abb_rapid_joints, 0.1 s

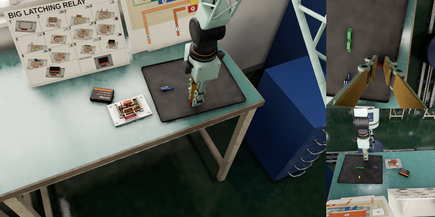R joints 2 52 110 0 18 93, 760 -24 39, 0 0 -100, -100 8 0, 21. Torso joints 236. Camera 134 393 975, 54 -24 -81, -38 -92 2
MoveAbsJ [1.8,51.9,109.7,-0.4,18.5,93.2], vmax, fine, tool0;
g_MoveTo 20.7;
Set_torso [235.8];

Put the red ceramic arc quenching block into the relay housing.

g_MoveTo 0.0;
